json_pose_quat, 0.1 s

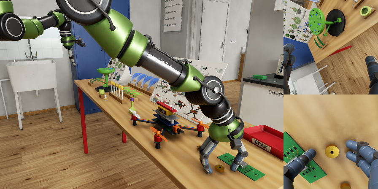R 517 -458 796, -1 1 -100, -78 62 1, 55, tips 0 -36 145, 12 36 146, -12 36 146. L 482 494 1065, 59 41 -70, -58 -39 -72, 126, tips 0 75 145, 12 -74 147, -12 -74 147. Base. Camera 47 -690 1148, 59 76 -27, 79 -62 -1
{"right": {"position": [0.517, -0.458, 0.796], "rotation": [0.003, 0.435, -0.900, -0.005], "gripper": 0.055, "thumb": [0.000, -0.036, 0.145], "index": [0.012, 0.036, 0.146], "middle": [-0.012, 0.036, 0.146]}, "left": {"position": [0.482, 0.494, 1.065], "rotation": [0.345, -0.815, 0.430, -0.180], "gripper": 0.126, "thumb": [0.000, 0.075, 0.145], "index": [0.012, -0.074, 0.147], "middle": [-0.012, -0.074, 0.147]}, "base": [0.000, 0.000, 0.000]}

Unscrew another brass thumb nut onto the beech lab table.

{"right": {"position": [0.516, -0.457, 0.811], "rotation": [0.005, 0.435, -0.900, -0.008], "gripper": 0.035, "thumb": [0.000, -0.024, 0.143], "index": [0.012, 0.028, 0.145], "middle": [-0.012, 0.028, 0.145]}, "left": {"position": [0.482, 0.493, 1.065]}}
